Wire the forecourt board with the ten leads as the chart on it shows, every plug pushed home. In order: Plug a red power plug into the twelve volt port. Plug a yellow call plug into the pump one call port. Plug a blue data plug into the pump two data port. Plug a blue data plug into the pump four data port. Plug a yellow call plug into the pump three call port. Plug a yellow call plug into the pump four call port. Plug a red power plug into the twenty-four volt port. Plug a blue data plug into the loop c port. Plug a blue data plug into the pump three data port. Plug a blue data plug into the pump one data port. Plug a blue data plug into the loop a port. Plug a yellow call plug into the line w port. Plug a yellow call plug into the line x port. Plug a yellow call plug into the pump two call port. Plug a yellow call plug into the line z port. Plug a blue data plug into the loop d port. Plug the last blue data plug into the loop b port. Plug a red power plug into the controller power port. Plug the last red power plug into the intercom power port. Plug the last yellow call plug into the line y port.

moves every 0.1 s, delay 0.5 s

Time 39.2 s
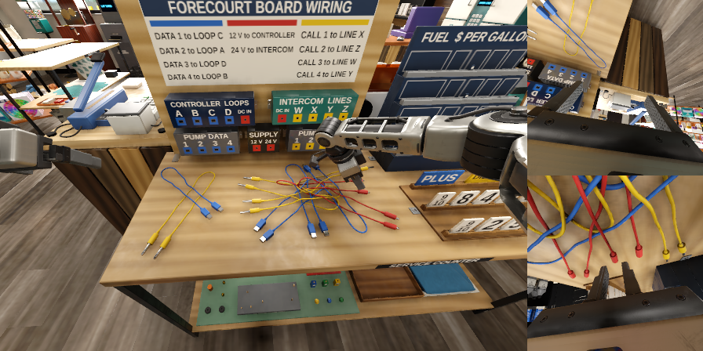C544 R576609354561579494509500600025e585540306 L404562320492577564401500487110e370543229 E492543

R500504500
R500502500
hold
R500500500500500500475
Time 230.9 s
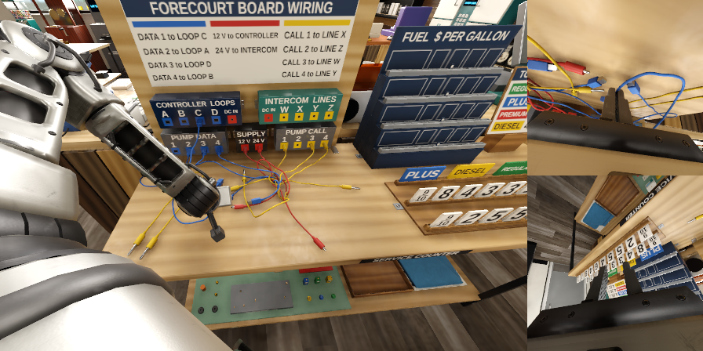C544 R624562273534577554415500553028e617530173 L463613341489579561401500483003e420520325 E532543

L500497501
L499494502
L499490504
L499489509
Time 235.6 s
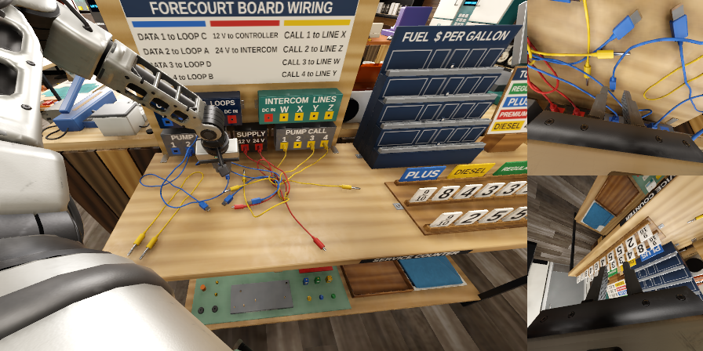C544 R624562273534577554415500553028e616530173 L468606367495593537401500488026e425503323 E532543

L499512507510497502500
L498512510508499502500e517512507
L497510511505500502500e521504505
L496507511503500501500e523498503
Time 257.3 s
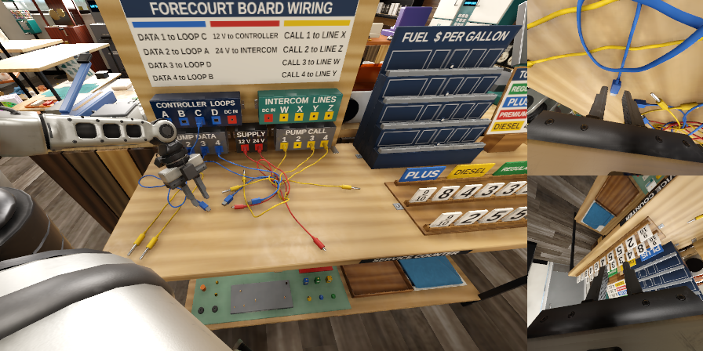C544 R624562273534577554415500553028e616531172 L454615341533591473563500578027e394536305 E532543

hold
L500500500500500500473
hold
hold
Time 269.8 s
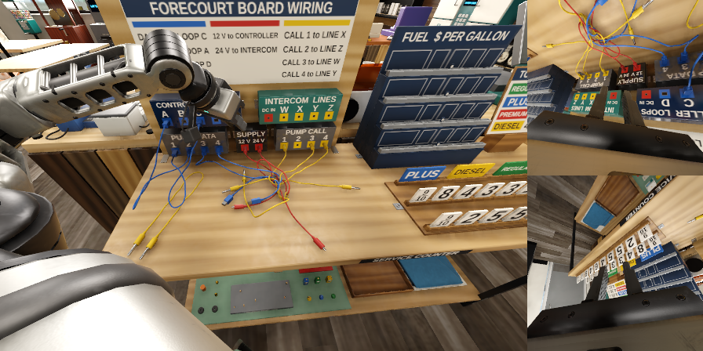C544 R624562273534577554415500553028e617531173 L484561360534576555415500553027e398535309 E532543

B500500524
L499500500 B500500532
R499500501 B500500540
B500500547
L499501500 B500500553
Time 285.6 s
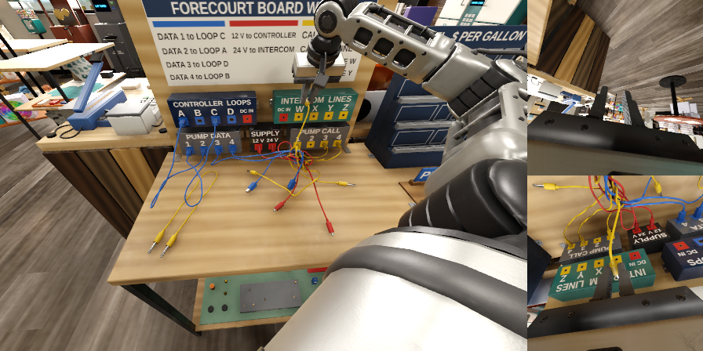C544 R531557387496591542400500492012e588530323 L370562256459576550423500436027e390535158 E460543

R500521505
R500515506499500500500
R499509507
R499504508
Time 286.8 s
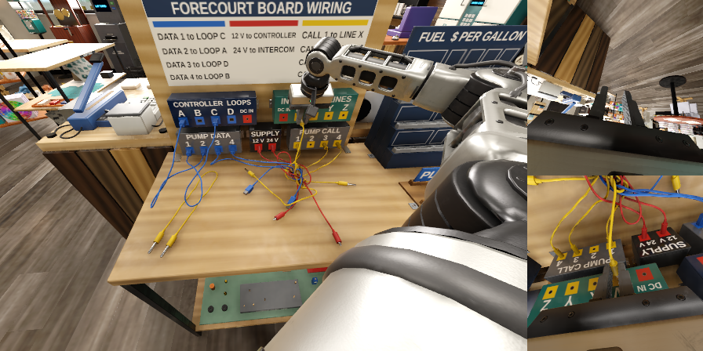C544 R531576393497591542400500492012e587533324 L370562256459576550423500436027e390535158 E460543

R499501513
R499501511503500500500
R500501511
hold
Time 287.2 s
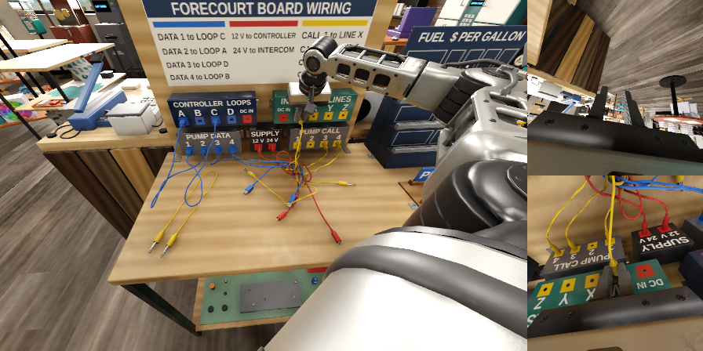C544 R530576397497591541400500492012e585533326 L370562256459576550423500436027e390535158 E460543

hold
hold
R500500509503500501500
R500500507
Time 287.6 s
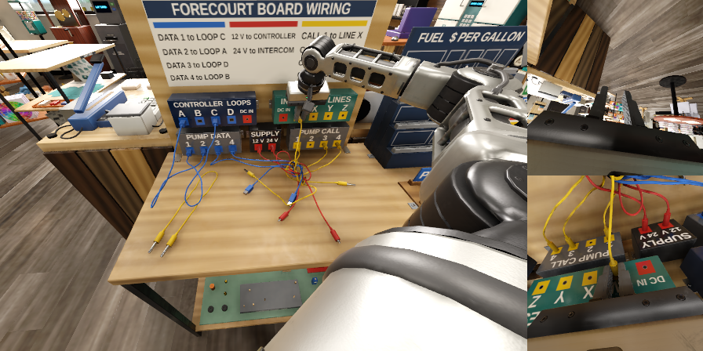C544 R530576400497591541400501492012e583533328 L370562256459576550423500436027e390535159 E460543

R500500505
R500500503502500500500
hold
hold
hold
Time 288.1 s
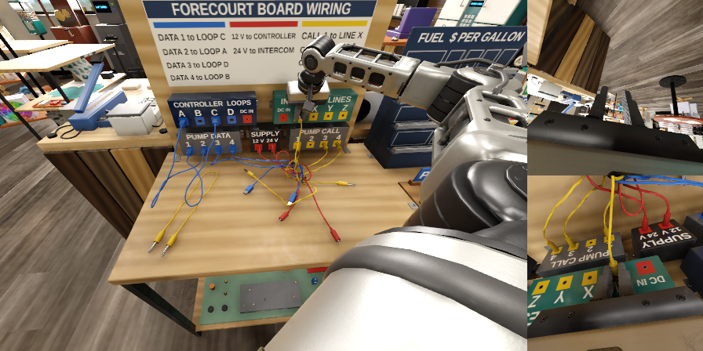C544 R530576399497591541400500492012e583533328 L370562256459576550423500436027e390535159 E460543

R500500503501500501513
hold
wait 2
R500499499
R500499498
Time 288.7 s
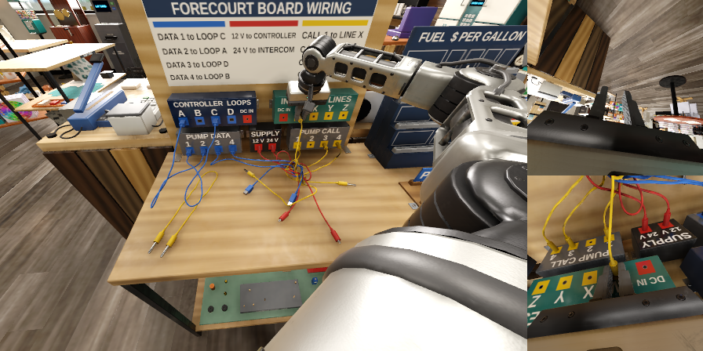C544 R530576399497591541400501492012e584533327 L370562256459576550423500436027e390535158 E460543

R500496496
R500490491
R498485486500499500500
R495481482501497500500
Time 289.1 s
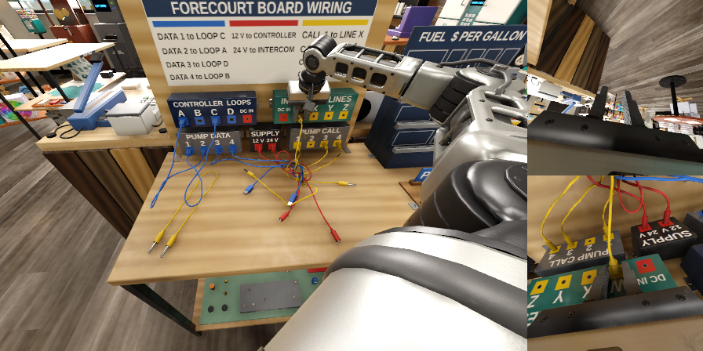C544 R530576400496591542400500492025e584533327 L370562256459576550423500436027e390535158 E460543

R486482479502494500500
R475487477502492500500
R467492475502490500500
R461497473503489500500
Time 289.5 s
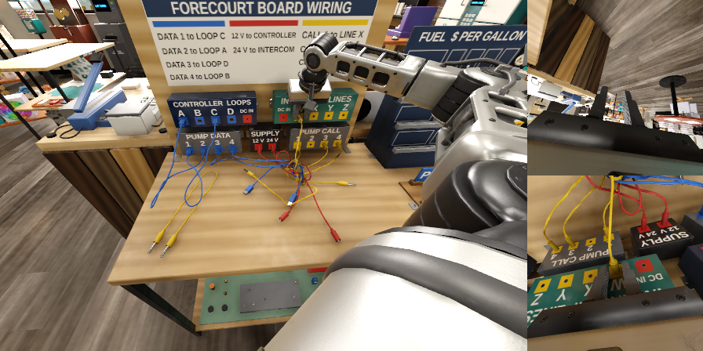C544 R530574397496591542400500492025e585532326 L370562256459576550423500436027e390535158 E460543

R459500472503489501500e490497507
R459501472503489502500e488496507
R462504474503489501500e488498508
R467510477503489501500e489501507
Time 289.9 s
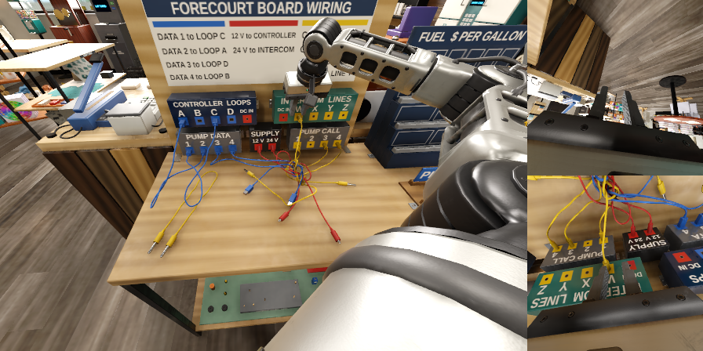C544 R524567389493589544401500484025e586532325 L370562256459576550423500436027e390535158 E460543

R475520483502490501500
R485531490502490502500
R493539495502489502500
R498544498503489502500
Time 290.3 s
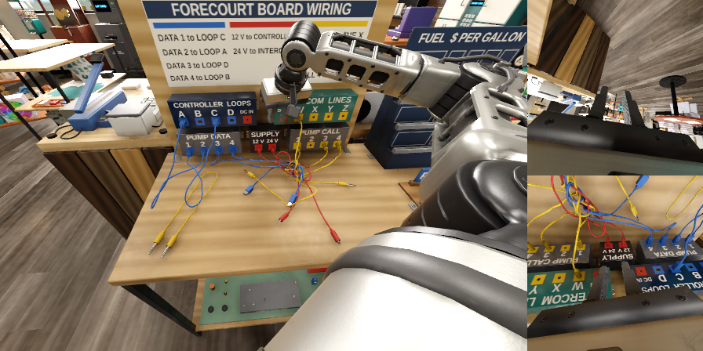C544 R507567377484587546405500468025e582531328 L370562256459576550423500436027e390535158 E460543

R500546500503490502500
R500545500502490502500
R499542501502491502500
R498537503502493501500
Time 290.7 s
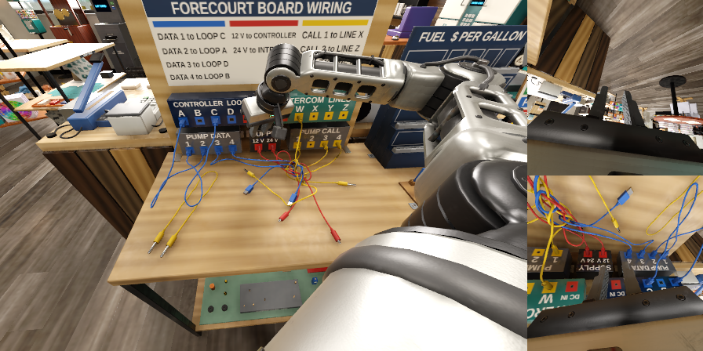C544 R496572370477585547411501455025e579532330 L370562256459576550423500436027e390535158 E460543

R497528503501495501500
R496518504500497501500
R497509504
R498504502
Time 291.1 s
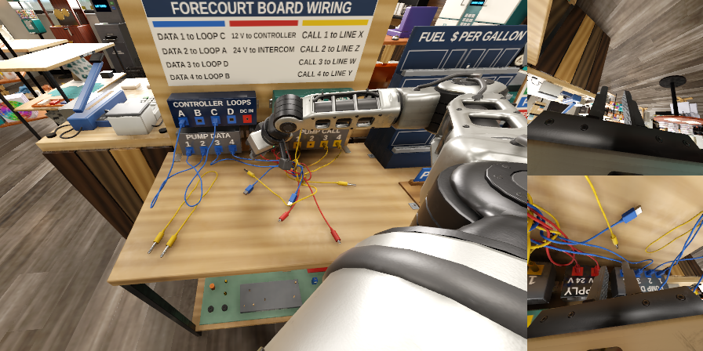C544 R495592369467583546419500442025e583537328 L370562256459576550423500436027e390535158 E460543

hold
hold
hold
hold
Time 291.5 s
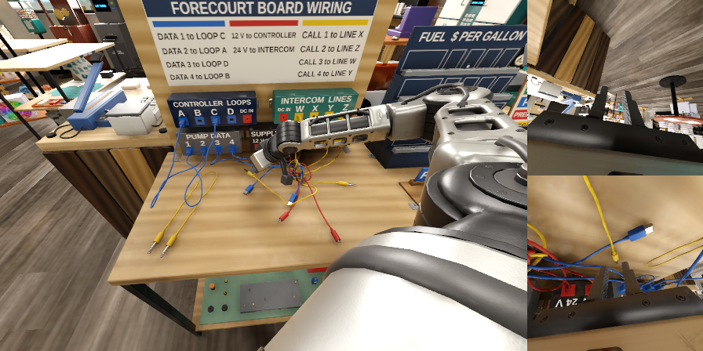C544 R494606370461581544425500434025e581540328 L370562256459576550423500436027e390535158 E460543

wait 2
R500500501
R499501501
R496503503500501499500
R494506506499502499500
R493509507499502499500e487502507
R493512507499502499500e487501507
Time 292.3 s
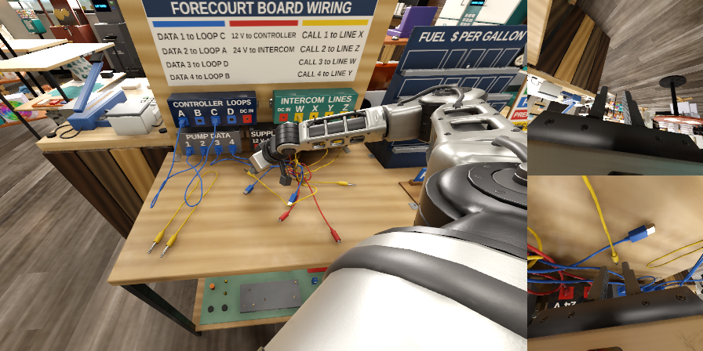C544 R493608371461581544425500434025e580540329 L370562256459576550423500436027e390535158 E460543

R495512505499502499500
R498512503
R499510501
R500507500
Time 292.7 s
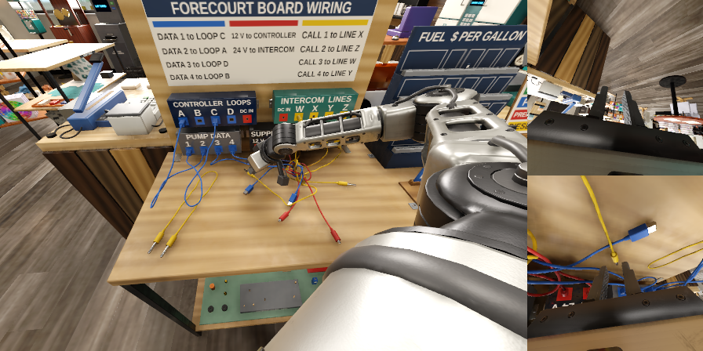C544 R492609372462582544424500435025e578541330 L370562256459576550423500436027e390535158 E460543

R500504500
R500502500
hold
hold
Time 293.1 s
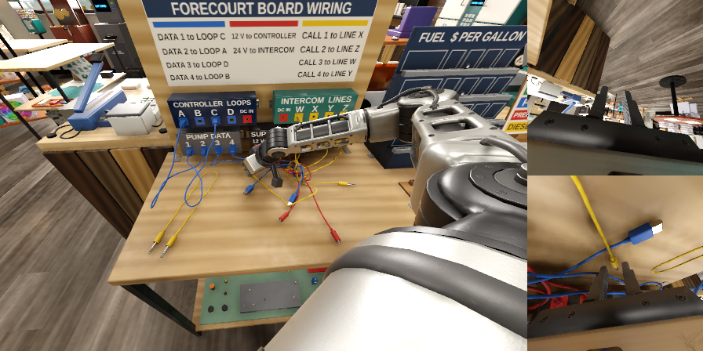C544 R489615374464583543423500436025e574543332 L370562256459576550423500436027e390535158 E460543

R500500500500500500475
hold
hold
hold
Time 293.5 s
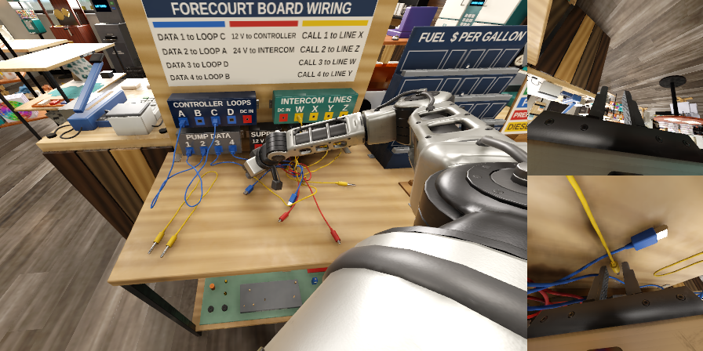C544 R489617375464583544423500436025e573543332 L370562256459576550423500436027e390535158 E460543

hold
hold
R500499500
R501497499
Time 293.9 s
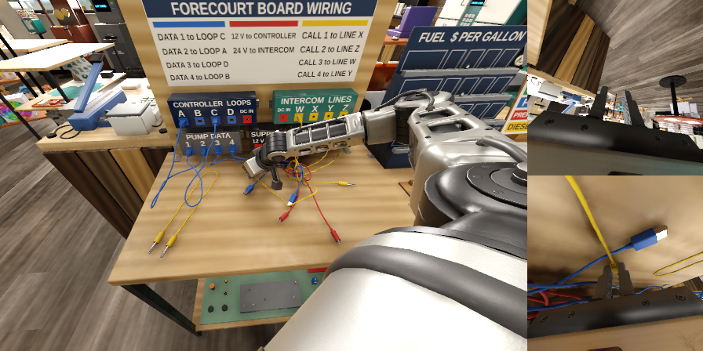C544 R489617374464583544423500436013e573543332 L370562256459576550423500436027e390535158 E460543

R502491498
R504484496
R509476492501501501500
R514471489501504501500
R519467486501507501500
R523465484501510501500
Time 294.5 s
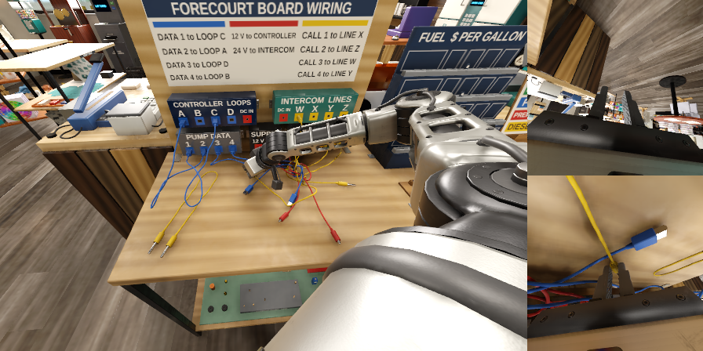C544 R490616374465583544423500436013e573543332 L370562256459576550423500436027e390535158 E460543

R526465483501512500500
R528466484501513500500
R530468489501513501500
R533469494502513501500
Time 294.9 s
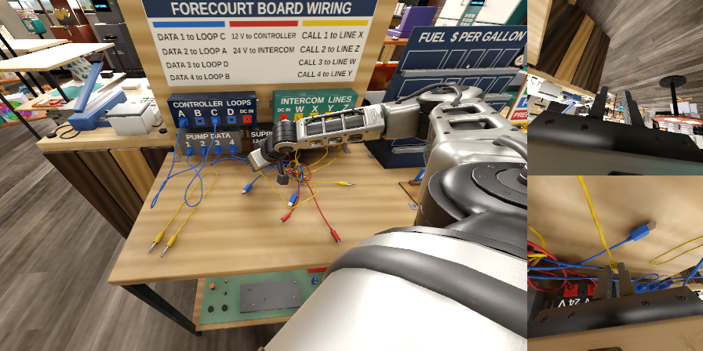C544 R494605370465582546420500440013e579540329 L370562256459576550423500436027e390535158 E460543

R537471500502512500500
R539473505501512500500
R539475508501511500500e519498476
R538476511502511500500e516501478
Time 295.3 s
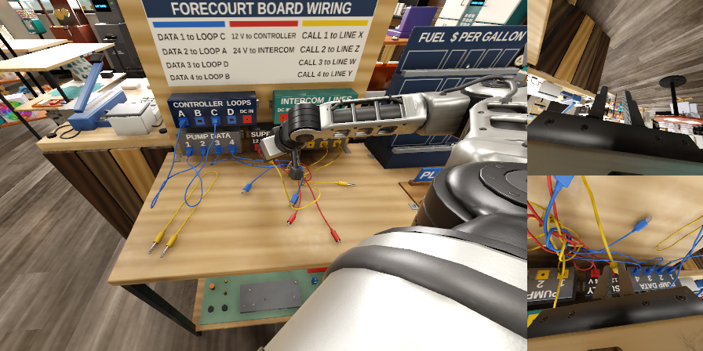C544 R506590363473580553411500455013e590536322 L370562256459576550423500436027e390535158 E460543

R535478517502510501500e512502482
R531481523501509500500
R526484530501507500500
R521486534502505500500
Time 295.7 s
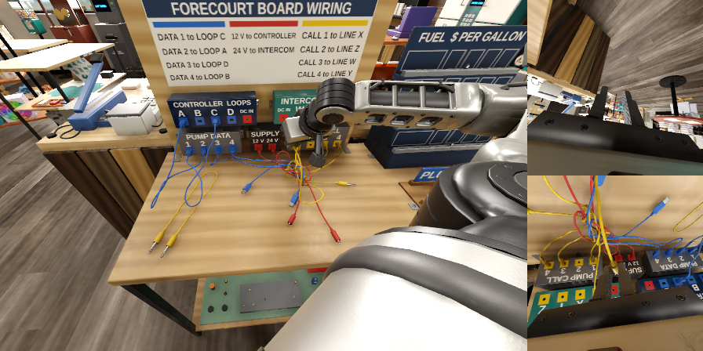C544 R520578363482579558405500470013e599532312 L370562256459576550423500436027e390535158 E460543

R516489532502504500500
R512492528502503500500
R508496521501502500500
R504499514
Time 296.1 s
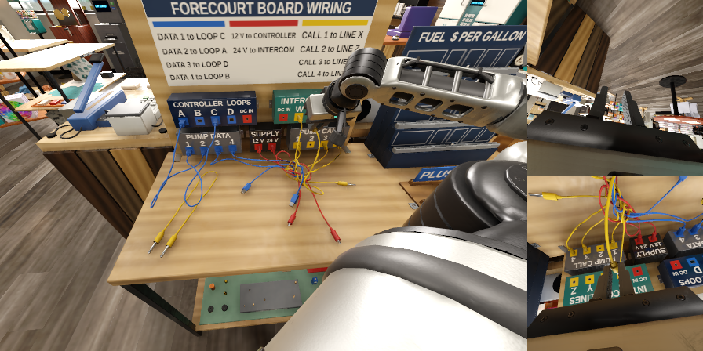C544 R537568372491578562401500486013e605533304 L370562256459576550423500436027e390535158 E460543

R501500507
R500500503
hold
hold
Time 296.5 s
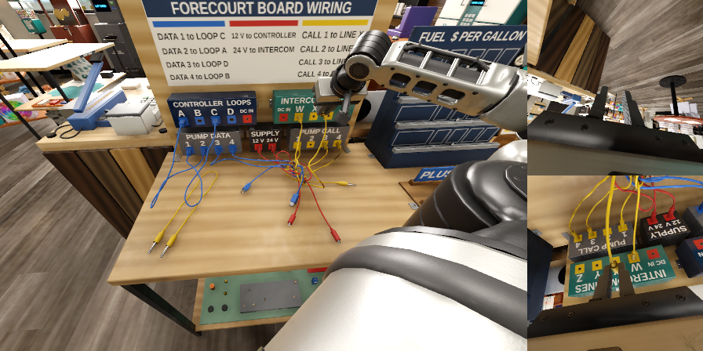C544 R543563385494576564400500491013e604532306 L370562256459576550423500436027e390535158 E460543

hold
hold
hold
hold
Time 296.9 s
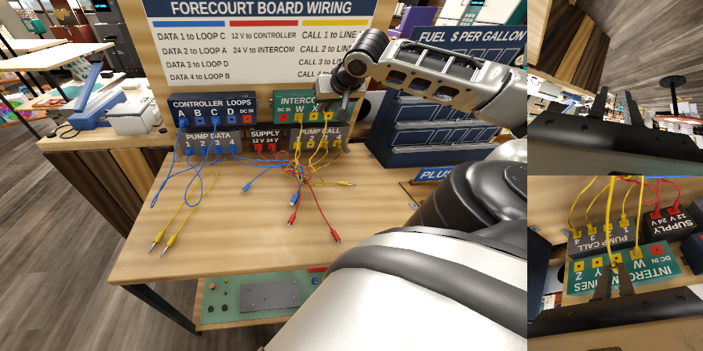C544 R544563388495576564400500492013e602532308 L370562256459576550423500436027e390535158 E460543

R500501500
R500502500
R500507500
R500513501501501500500
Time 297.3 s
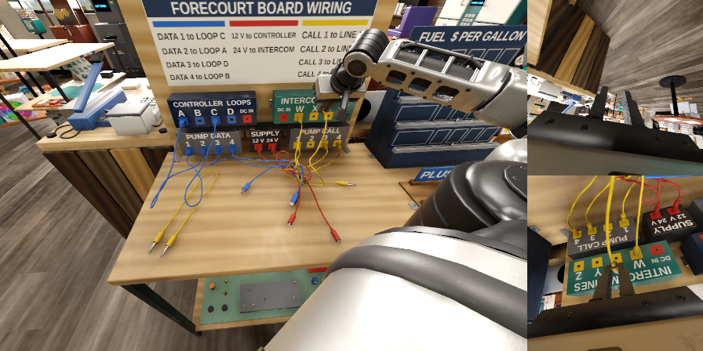C544 R544563388495576564400500492013e602532308 L370562256459576550423500436027e390535158 E460543

R500519501
R500523502500501500500
R500519504
R499514505
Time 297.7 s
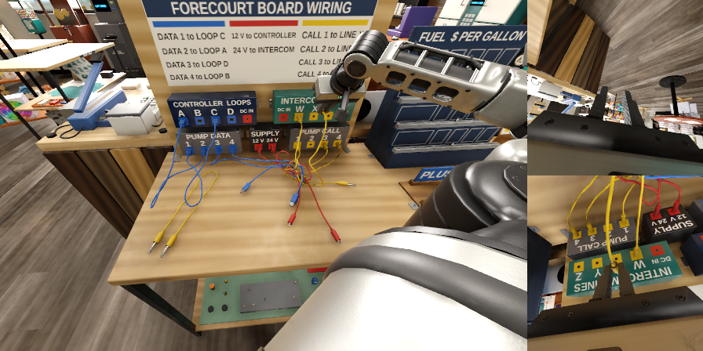C544 R544564388495576564400500492013e602532308 L370562256459576550423500436027e390535158 E460543

R499507507
R499503509
R499501510
R499500510501501500500
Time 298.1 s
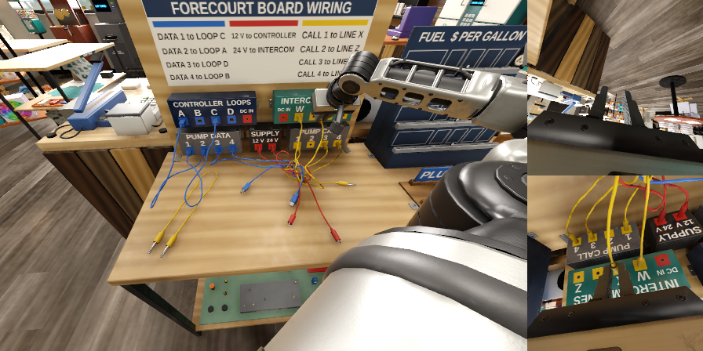C544 R544571388496576565400500493013e603532307 L370562256459576550423500436027e390535158 E460543

R499500510
R499500511501500500500
R500500512
R499500512501500500500
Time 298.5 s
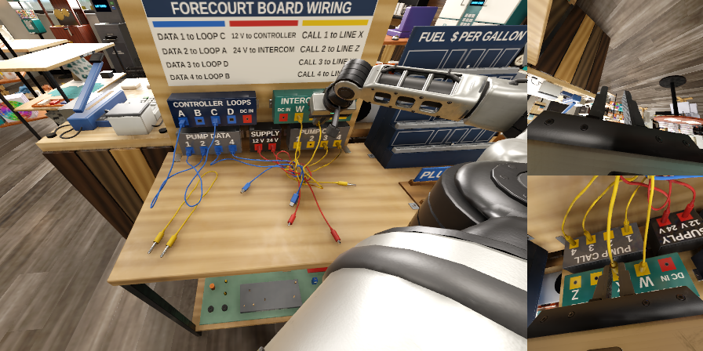C544 R544575392496576565400500493013e601532309 L370562256459576550423500436027e390535158 E460543

R499500515
R499501515503500500500
R499501514
R499501513
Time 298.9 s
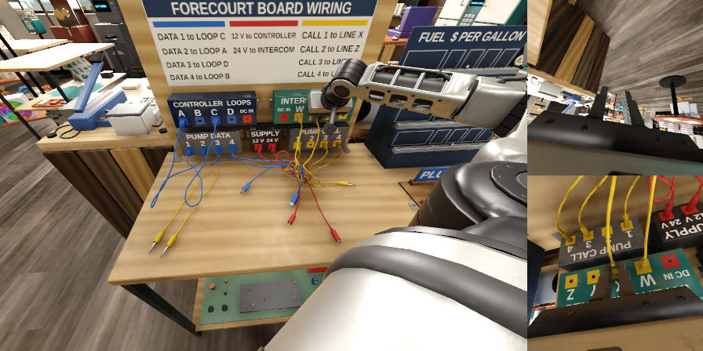C544 R543576396496575566400500494013e599533312 L370562256459576550423500436027e390535158 E460543

hold
R499501513
hold
hold
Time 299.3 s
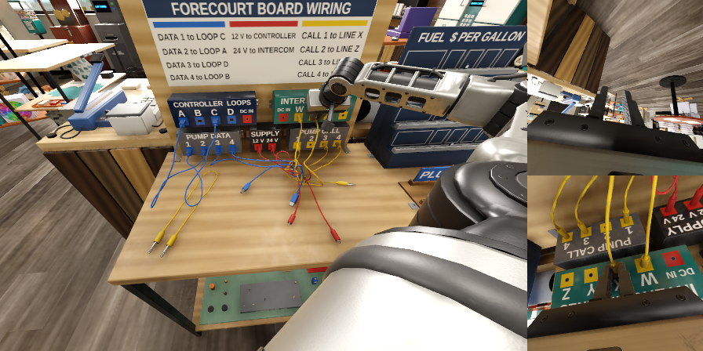C544 R543576400496575566400501493013e598533315 L370562256459576550423500436027e390535159 E460543

R500500510503500501500
R500500507502500501500
R500500504
R500500502
R500500502501500500500
hold
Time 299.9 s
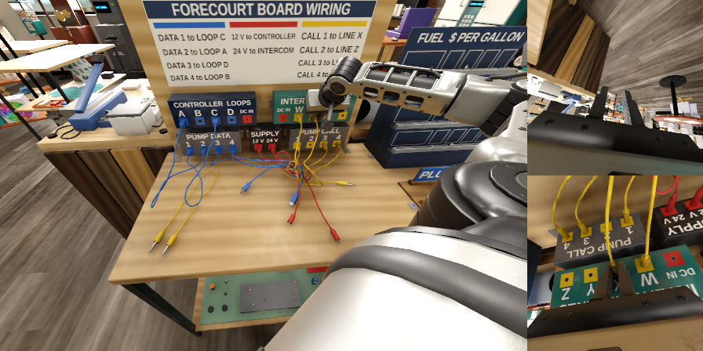C544 R543576400497576565400501494013e597533316 L370562256459576550423500436027e390535159 E460543

hold
R500500502500500500512
hold
hold
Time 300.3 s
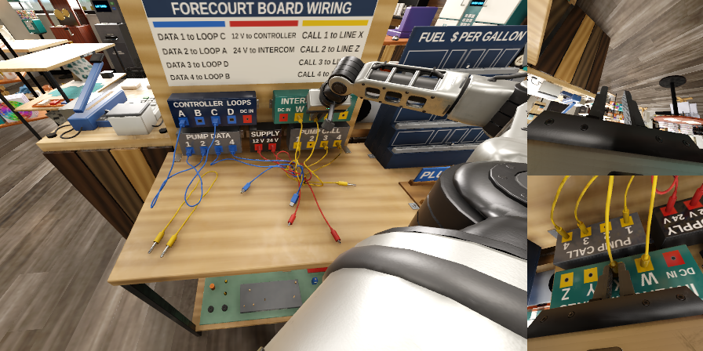C544 R543576399496576565400500493013e598533314 L370562256459576550423500436027e390535158 E460543

hold
hold
R500499499
R500497497
R500493492
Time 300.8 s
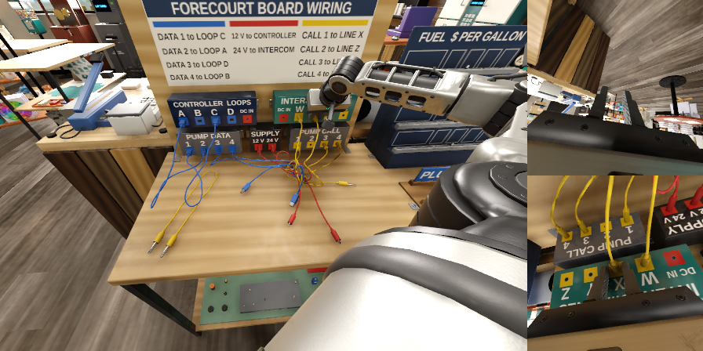C544 R543576400496576565400501493025e598533314 L370562256459576550423500436027e390535158 E460543

R501490486501499501500
R502487478500496500500
R502486471500492500500e517501478
R502488465500487500500e520503471
R502491462500483500500
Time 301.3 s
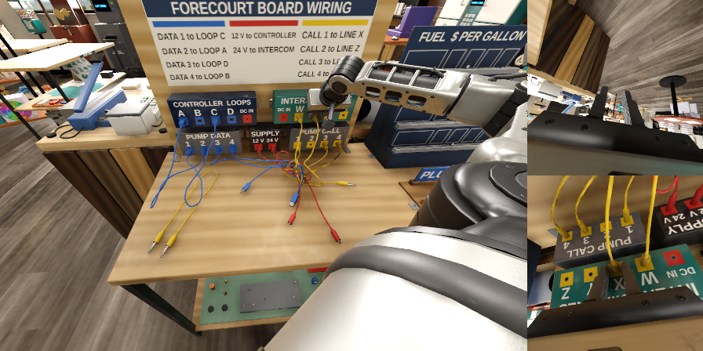C544 R543575399496576565400501493025e598533314 L370562256459576550423500436027e390535158 E460543

R498493462500482500500
R492495465499481500500
R482497470499480500500
R474499475500480500500
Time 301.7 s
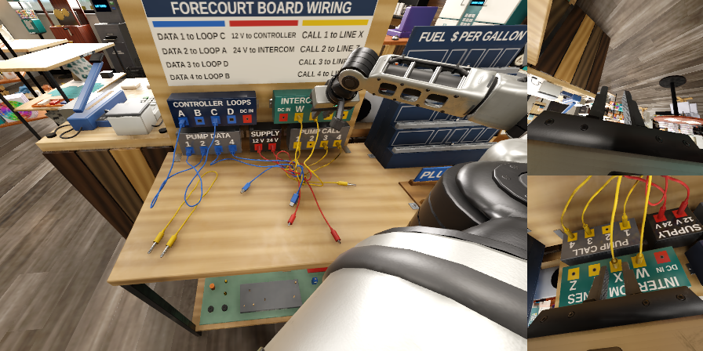C544 R544570390492575565401500487025e603532307 L370562256459577550423500436027e390535158 E460543

R467500478500481500500
R463500480499481500500e496502512
R462500482499481500500e494502517
R462500482500481500500e493501518
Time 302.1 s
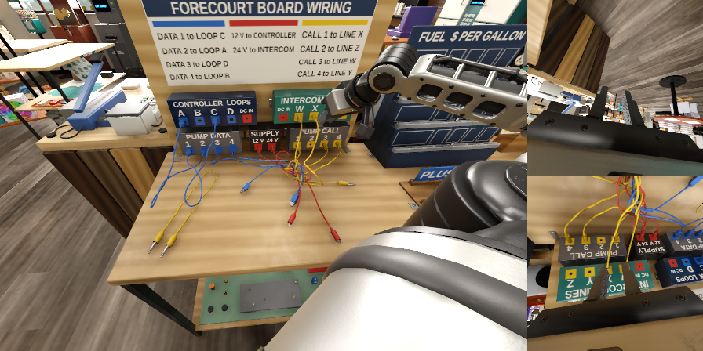C544 R542566374475575561408500462025e610533293 L370561256459576550423500436027e390535158 E460543

R462500481500481500500e490501520
R462500481500481500500
R462500481500481500500
R462501481500480500500
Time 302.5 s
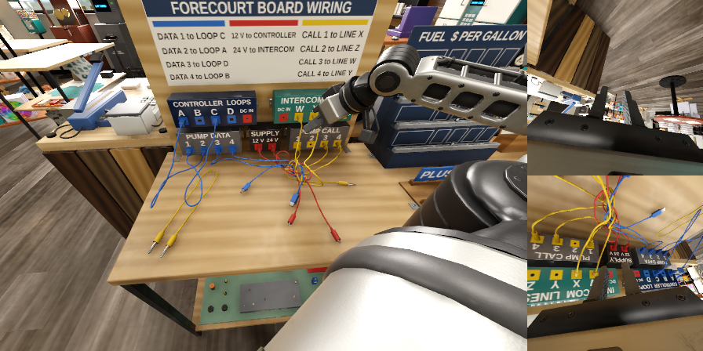C544 R529566364459576551423500436025e610533294 L370561256459576550423500436027e390535158 E460543

R462500481500480500500
R462500482500481500500
R463500481500481500500
R463500481499481500500
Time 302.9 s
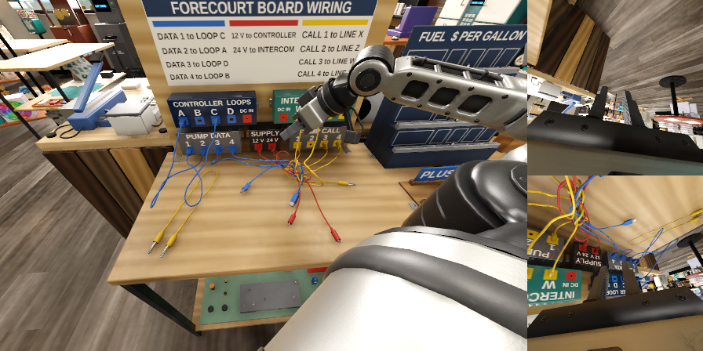C544 R512566356446576537444501417025e606533303 L370562256459577550423500436027e390535158 E460543

R463500481499481500500
R462500481500481500500
R462500481500481500500e467497524 Le500500499
R463500481500481500500
